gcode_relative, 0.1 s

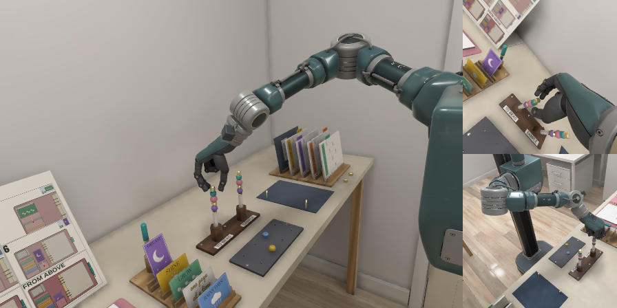R 570 -17 164, 1 -1 -100, 95 32 0, 25, tips 15 27 125, 24 67 125, 6 67 126, -10 40 66, -21 39 59. Base. Camera 91 488 480, 60 -74 -32, -79 -61 -8

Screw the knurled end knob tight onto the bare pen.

G91 G1 X0.3 Y0.4 Z0.1 A-0.2 B-0.3 C7.5 S24.3
